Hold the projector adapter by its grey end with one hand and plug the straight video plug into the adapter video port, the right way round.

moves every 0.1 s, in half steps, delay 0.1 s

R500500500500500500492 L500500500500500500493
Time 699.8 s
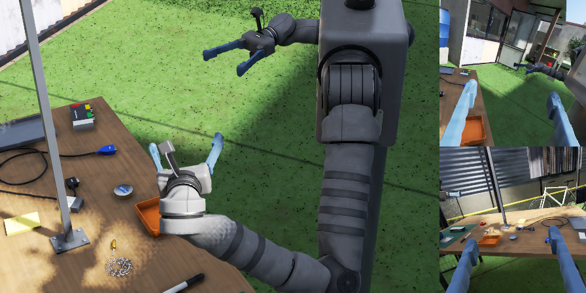C534 R492742710427507432431501573124e622739746 L476716572498507600599485503124e548756510

R482508495493498491500 L489510513498500492500
R454522486482496480485 L472524533494500479487
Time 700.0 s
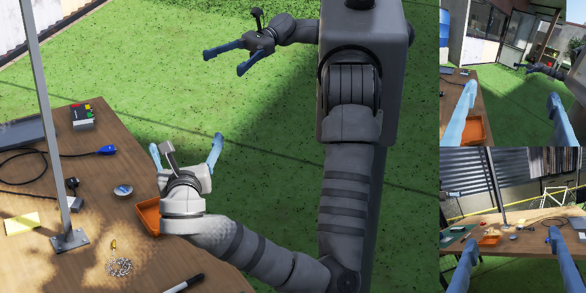C534 R492742710427507432431501573124e622739746 L476716572498507600599485503124e548756510

R420538475472490467500 L453542559489500462500
R395548468466482454492 L440556580484500451489
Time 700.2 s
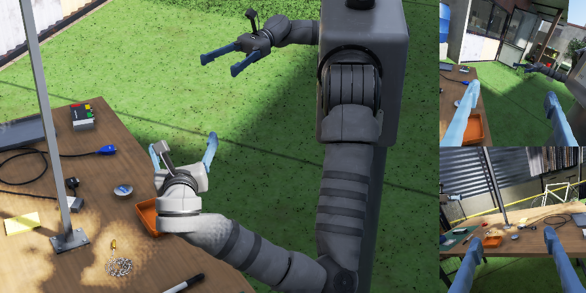C534 R487744709429507430431510571109e619739748 L473718575499509600598478503111e547755510

R390550463470476446500e332476596 L436560587479498448500e426492517
R395546468480474445500e326460590 L439560586475496451500e424492520
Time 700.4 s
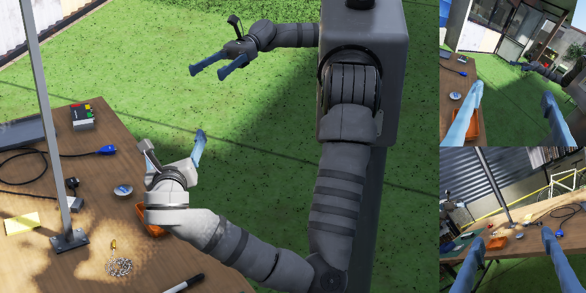C534 R478748705435509425429527565101e608740754 L468723582501514599593464504104e542755511

R407542473491474448492e334470560 L447558582473494456493e428492523
R412540475501472452500e339492525 L448560581470492461500e430490524
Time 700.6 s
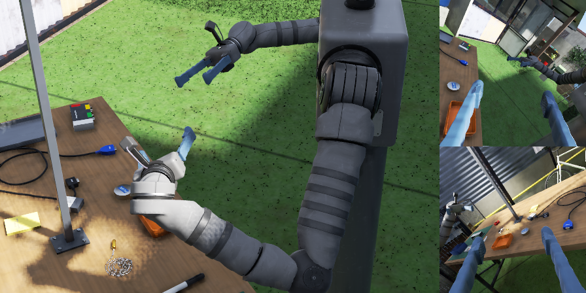C534 R469752702443514419429542557096e593738762 L463728590503520598587451507099e535754512

R412540475507472452500e335514497 L447564584464488462500e427488527
R409540474515472450493e326520475 L444566589460484464494e420484533
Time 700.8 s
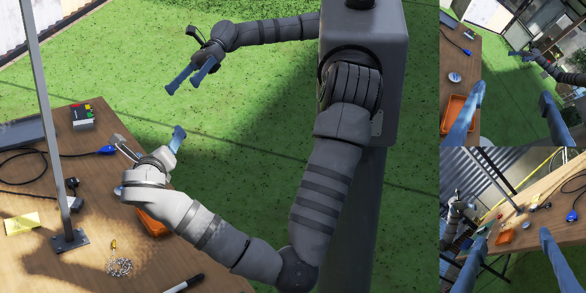C534 R462755700453521414431552550093e579737765 L458734597504528596580442514097e529753514

R407542473523472450500e317506465 L439570592455480465500e414480541
R407544473531474449492e310480461 L435574592449476469493e408478549
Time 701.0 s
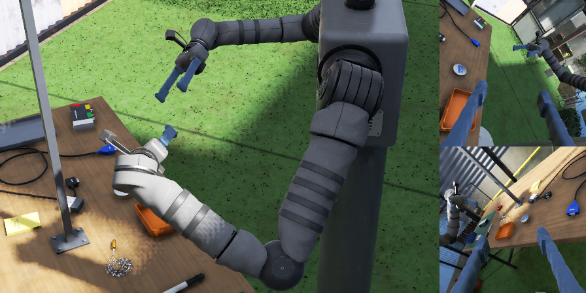C534 R454759698464530411435560546086e565739763 L454739605504539592573436524091e522752517

R407544473541476453500e311454458 L430578589447472474500
R410542476548480457492 L428578581445466482493
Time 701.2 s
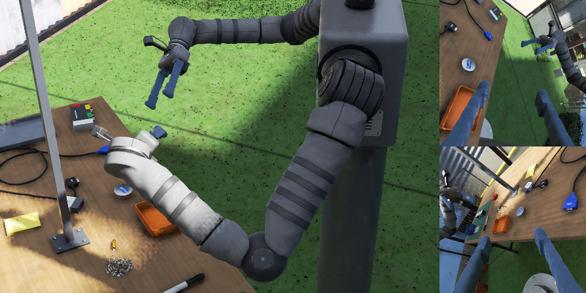C534 R446763695477542412440565546078e548739760 L448746612503552585564434538084e514750521

R413542479554486462500 L426576569445464491500
R416544483559492466493 L423572558446462501494
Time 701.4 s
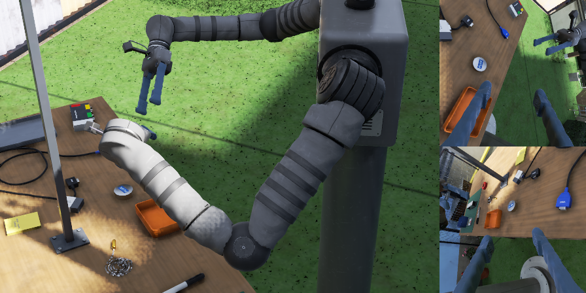C534 R440766693487552416444566550070e532734756 L443751618501562579558436550077e506748526

R420546483563496472500 L421570545448460509500
R423546485564500477497 L418570534451460516497e437456543
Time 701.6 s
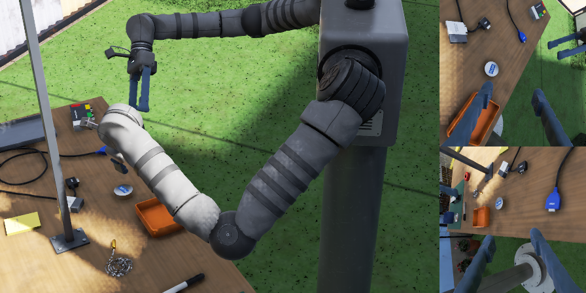C534 R431771691498569428451562561063e519728750 L435759624492576564550447569071e499745531

R427548486566506483500 L415570522454460521500e440446530
R430548487568510489500 L409570509458460529500e445440520
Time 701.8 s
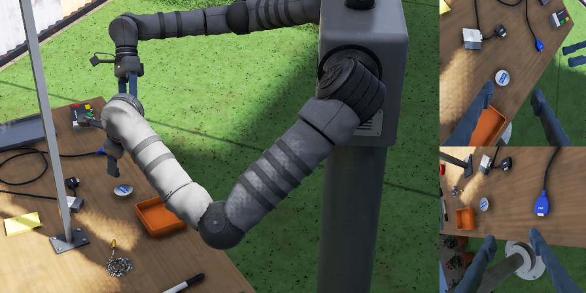C534 R427774690502579438453556569060e508721743 L430764627485582555545456578068e494742536

R432550488567516493500 L406574498462462536500e456450521
R437548491564518498500 L405574488467466539500e461452517
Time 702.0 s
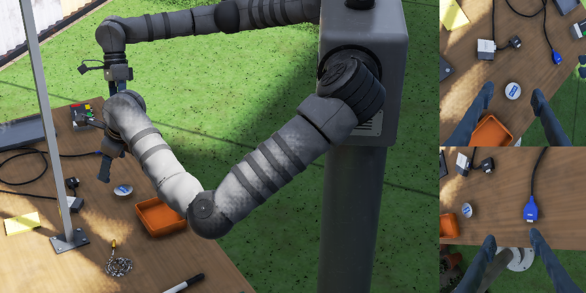C534 R419779689505591459459539582060e499717734 L421771628470588538536474590068e489737538

R443546491557520502500 L410570482474472541500e457436510
R454540492549518505500 L419562480481478537500e452416507
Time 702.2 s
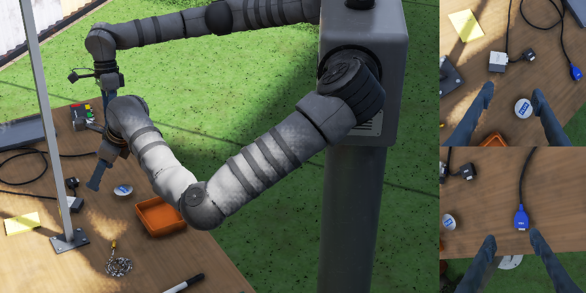C534 R414783688504597476464524590060e493713725 L413778627457587526529486595068e485733540

R462534492541516505500 L432552480486484531500e451406512
R473526493530512504500 L449538481490488524500e459420516
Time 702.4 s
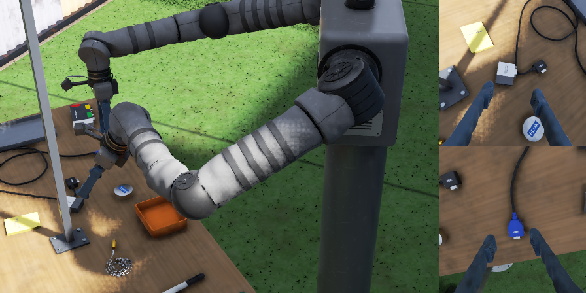C534 R410787688502599490469510594060e489712717 L406783625447583518524495597068e481726541

R484516494 L469522488e475450513
L488508493
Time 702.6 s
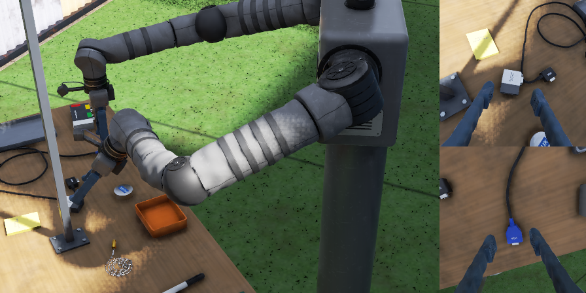C534 R408788688501600497471503596060e487711710 L402786624442580514522498598068e478718542

hold
R499502498501500502500
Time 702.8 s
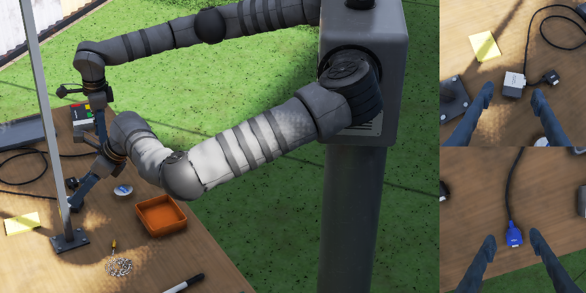C534 R407789687501600500473500596060e487711707 L401787623440579513520500598068e476716543

hold
hold
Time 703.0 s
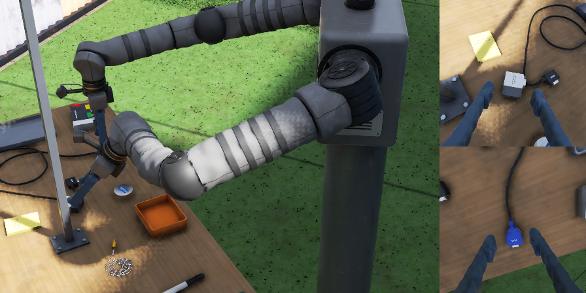C534 R407789687500600500472500596060e487711707 L401787623440579513520500598068e476716543

hold
R502516501500500500489 L496516501500502500489
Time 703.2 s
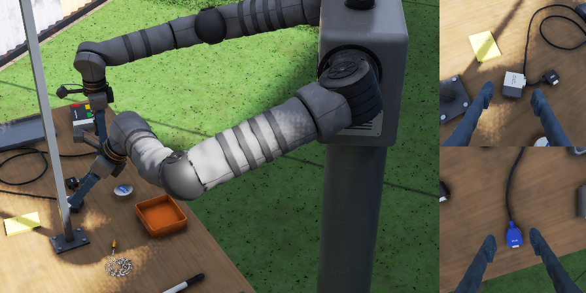C534 R407789687500600500473500596060e487711708 L401787623440579513520500598068e476716543

R502532501500498500500 L494532502
R504542501 L493542504
